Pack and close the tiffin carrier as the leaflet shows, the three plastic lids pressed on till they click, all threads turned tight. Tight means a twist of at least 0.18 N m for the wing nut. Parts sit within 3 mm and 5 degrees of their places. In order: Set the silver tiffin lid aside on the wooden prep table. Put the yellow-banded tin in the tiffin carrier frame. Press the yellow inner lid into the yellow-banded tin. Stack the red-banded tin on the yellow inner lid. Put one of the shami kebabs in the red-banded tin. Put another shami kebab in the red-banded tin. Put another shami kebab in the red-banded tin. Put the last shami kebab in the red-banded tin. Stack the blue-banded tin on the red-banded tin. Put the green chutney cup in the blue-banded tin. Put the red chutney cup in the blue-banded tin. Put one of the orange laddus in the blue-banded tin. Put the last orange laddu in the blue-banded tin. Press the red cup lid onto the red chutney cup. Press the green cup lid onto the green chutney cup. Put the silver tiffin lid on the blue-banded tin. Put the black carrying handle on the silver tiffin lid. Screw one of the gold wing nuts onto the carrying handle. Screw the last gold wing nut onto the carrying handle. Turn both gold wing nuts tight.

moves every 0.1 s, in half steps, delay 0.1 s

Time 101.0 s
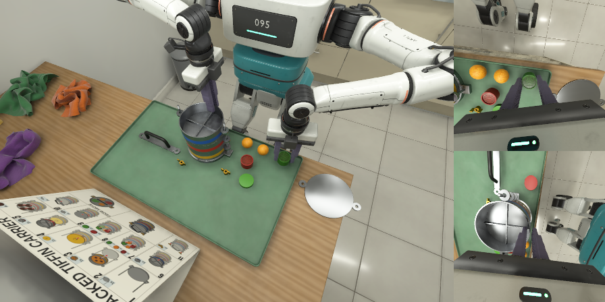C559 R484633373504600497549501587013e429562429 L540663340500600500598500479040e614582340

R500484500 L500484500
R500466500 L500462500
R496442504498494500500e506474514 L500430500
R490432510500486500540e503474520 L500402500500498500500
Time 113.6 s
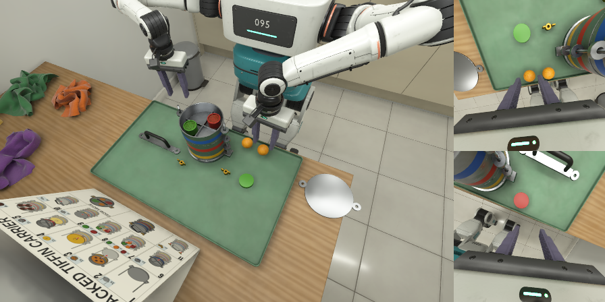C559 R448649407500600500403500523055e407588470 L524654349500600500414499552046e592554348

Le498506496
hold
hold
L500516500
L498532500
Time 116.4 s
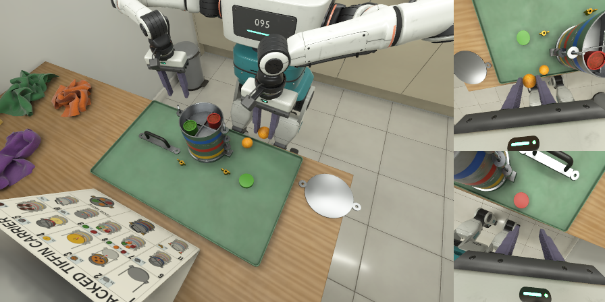C559 R448649407500600500403500523055e407588470 L522634349499600500413499549036e597554348

L422416502500460498500
L398440501500448500500
L386460501500440500500
L384474501500438500500
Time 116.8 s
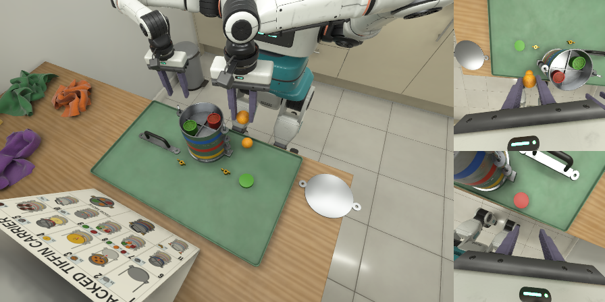C559 R448649407500600500403500523055e407588470 L504618350500600500402500519036e582546354

L390494499498444500500
L404516499498452502500
L432542498498464502500
L460562497498478502500
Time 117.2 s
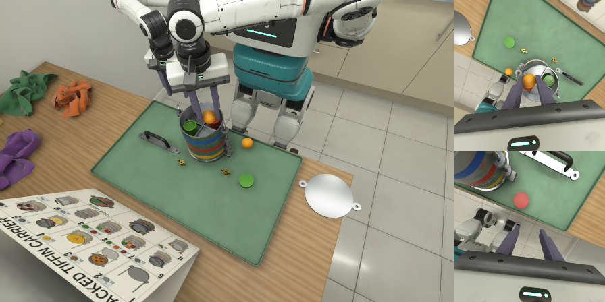C559 R448649407500600500403500523055e407588470 L482618350501600501402501479036e558548361

L482556498
L494540498500498502500e496508498
L500520498
hold
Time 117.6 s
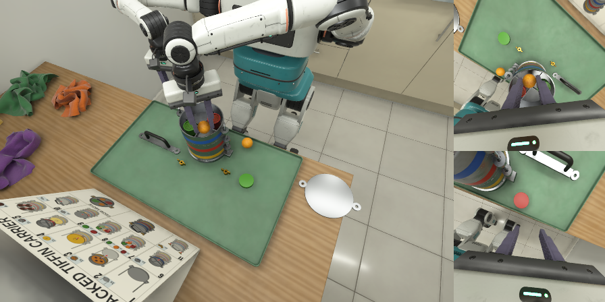C559 R448650407500600500403500523055e407588470 L478629350500600500404500473036e552553361

hold
hold
L498508500
L498520498
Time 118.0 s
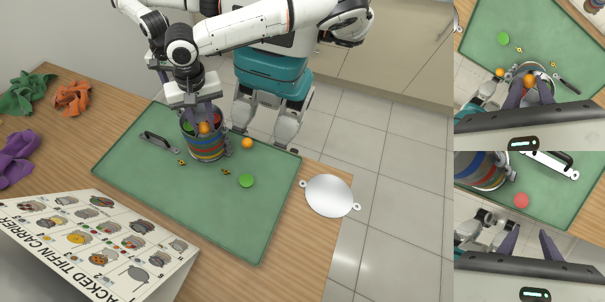C559 R448649407500600500403500523055e407588470 L478629350500600500404500473036e552552361

L500528498
L500530500
L500524500
L500516500500500500507
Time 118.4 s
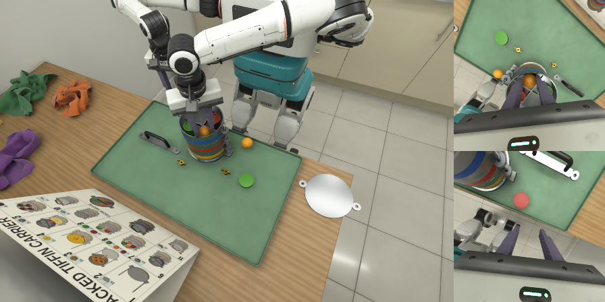C559 R448649407500600500403500523055e407588470 L478635349500600500404500473036e552554360

L500508500
hold
hold
hold
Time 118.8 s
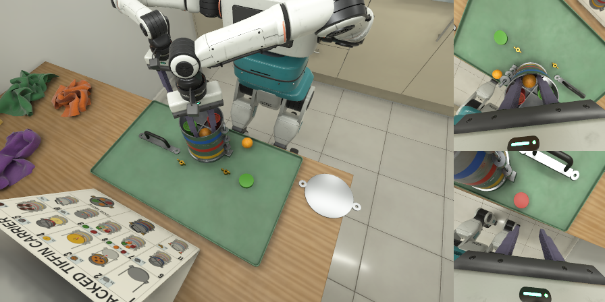C559 R448649407500600500403500523055e407588470 L478636349500600500404500473043e551555360

hold
L500486500
L500468500
L504440500500502500500
L512420502500508500500
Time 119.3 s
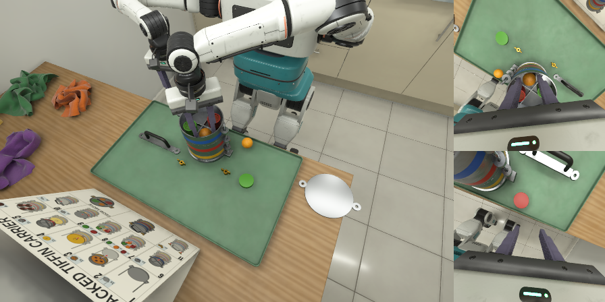C559 R448649407500600500403500523055e407588470 L478631349500600500404500473043e552554360

L530422507500524500500
L550442511500540500504
L572478518500558500500
L589512522500572498500
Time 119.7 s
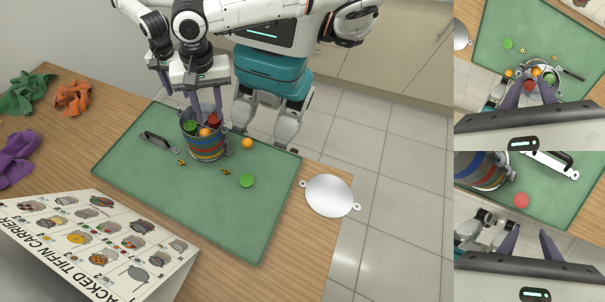C559 R448649407500600500403500523055e407588470 L486617351499600500400499495045e559548361

L593542523500576498500
L585560520502572500500e581514464
L566572516502556498500
L546576511502536498500
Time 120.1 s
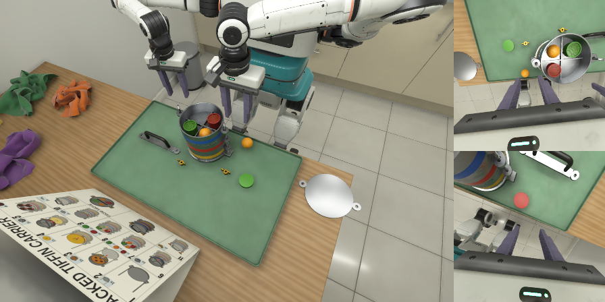C559 R448649407500600500403500523055e407588470 L503625355499600500410499543047e578548354

L528578509500522498500
L516580504500512500500
L508580502
L502576500
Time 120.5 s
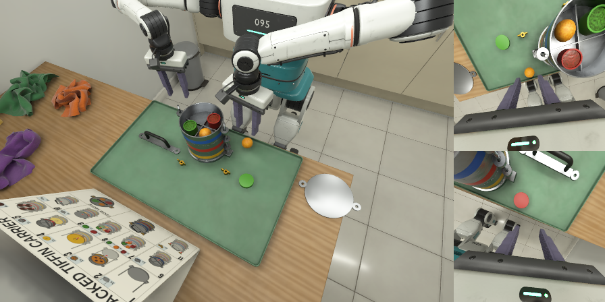C559 R448649407500600500403500523055e407588470 L511644357500600500420500560047e582553349

L500560500500500500500
L500540500
L500518500
L500504500500500500500
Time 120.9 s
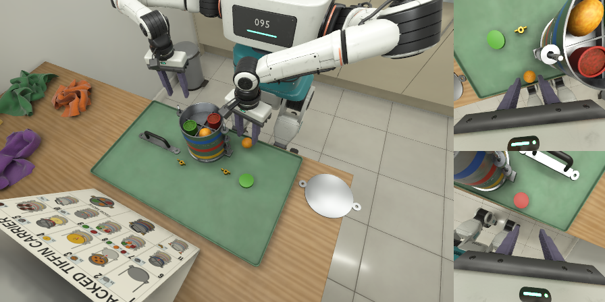C559 R448649407500600500403500523055e407588470 L511656357500600500420500560047e579559346

L500500500
hold
L498502500
L498516500e490500502
L498530500
L498534500
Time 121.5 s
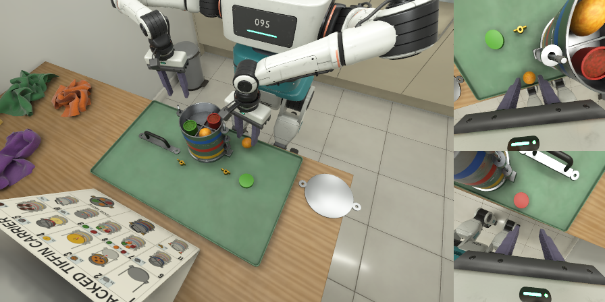C559 R448649407500600500403500523055e407588470 L511658357500600500420500560047e578559346

L500530500
L500518500
hold
L500500500
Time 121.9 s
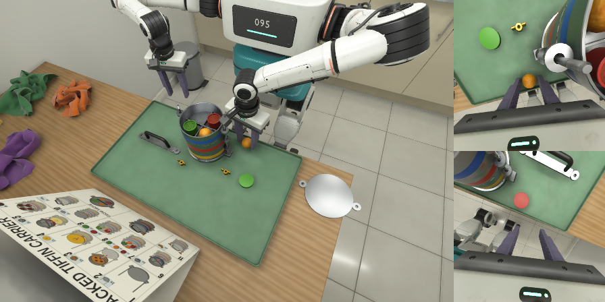C559 R448649407500600500403500523055e407588470 L510663357500600500420500560047e576561345

L500498500500500500488
hold
L500500500
hold
L500500500500500500495
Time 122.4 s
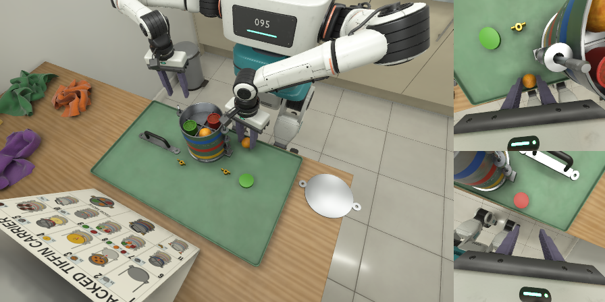C559 R448649407500600500403500523055e407588470 L510663357500600500420500560037e576561345

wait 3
L500486500
L500466500
L500432500
L500404498
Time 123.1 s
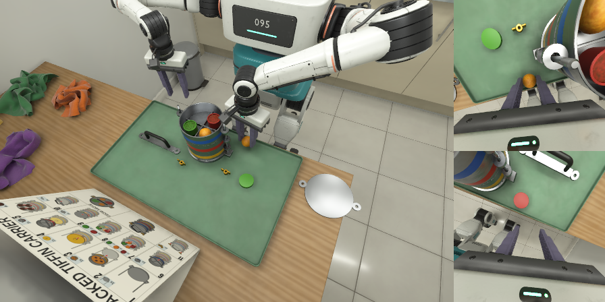C559 R448649407500600500403500523055e407588470 L510660357500600500420500560036e577560345

L498386500
L494380502500496498500
L478384505500484498500e495456534
L458402513500468500500e469456539
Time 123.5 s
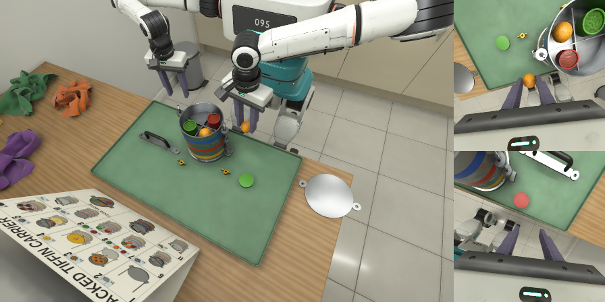C559 R448649407500600500403500523055e407588470 L510640357499600500420500560036e583552350

L427436522500448500500e433466544
L403470529500430500500
L389496533500420500500
L389508531498418500500
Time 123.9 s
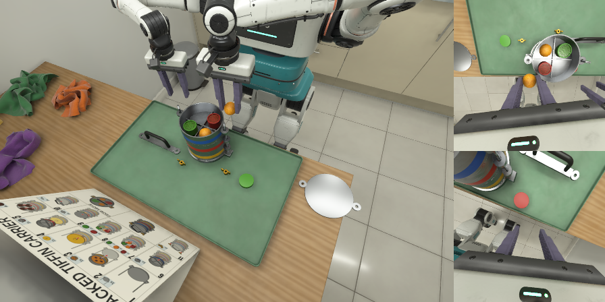C559 R448650407500600500403500523055e407588470 L495621362500600500404500526036e570545359

L405518527498430502500
L429526520498448502500
L460530511500470502500
L482530504500488502500
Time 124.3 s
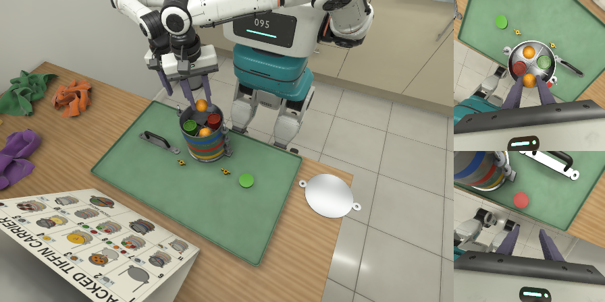C559 R448649407500600500403500523055e407588470 L477624368501600500402501479036e549547369

L496520500
hold
hold
L500500500
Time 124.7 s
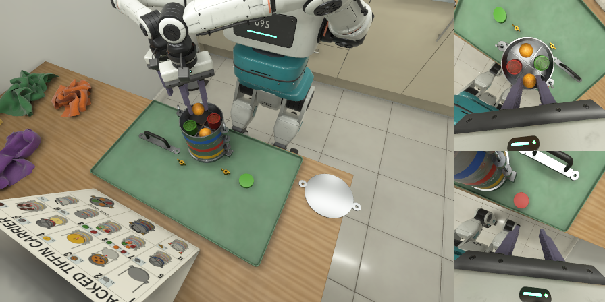C559 R448649407500600500403500523055e407588470 L473629368500600500405500470036e547549369

L500502500
L500510500
L500518500
L500526500
L500530500
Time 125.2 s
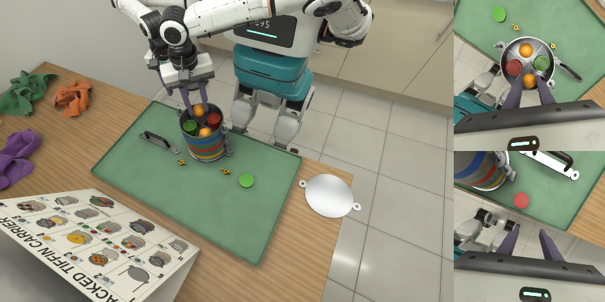C559 R448649407500600500403500523055e407588470 L473631368500600500405500470036e547550369

L500526500
L500516500500500500510
L500506500500500500507
L500502500
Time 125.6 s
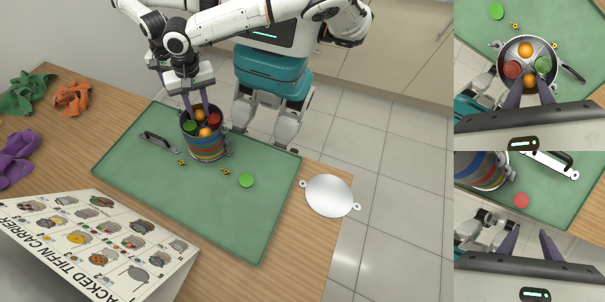C559 R448649407500600500403500523055e407588470 L473636368500600500405500470036e546551368

hold
hold
hold
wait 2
R502504490 L500486500
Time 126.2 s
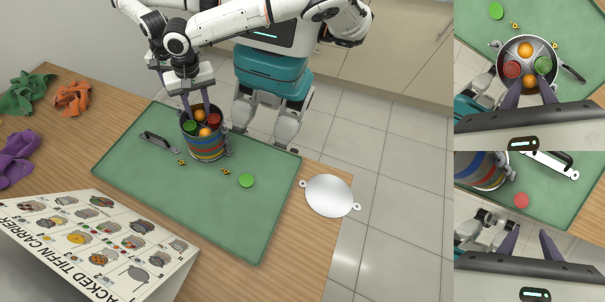C559 R448649407500600500403500523055e407588470 L473636368500600500405500470043e546551368

R505510476 L500468498
R511518454500498500500 L504438494500502502500
R516524436500496500500 L510418488500506500512
R516526426500494500500 L525418471500516500500
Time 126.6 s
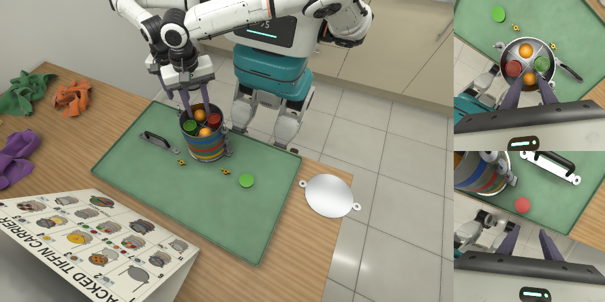C559 R449652402500600500403500523055e407588464 L473629368500600500404500471043e548549368

R514526430 L541440453502528500500
R511520446498496500500e511498450 L560474434502540500500e557492464
R509512466 L572506420500548498500
R504504484 L578524414498552498500
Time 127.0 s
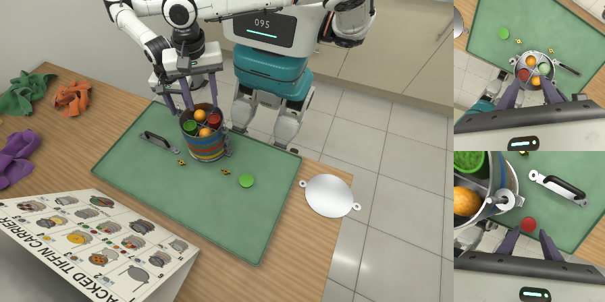C559 R453657388500600501402500519055e410588449 L482616358499600500400499490055e557546364

L578530414500552500500
L578532414500552500500
L578534414500552498500
L576538416500552498500
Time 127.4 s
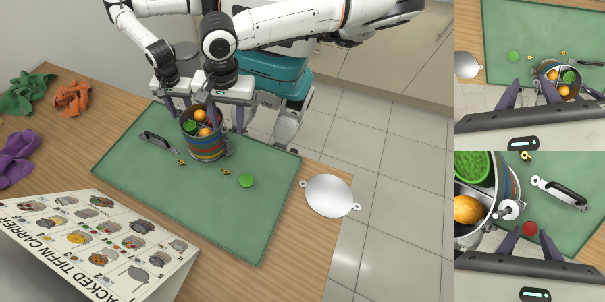C559 R453658386500600500402500519055e410588448 L499622339499600500404499529055e573551353

L572544420500550500500
L560554434500540500500
L543566451498530498500e529532481
L527574469498520498500e514528484
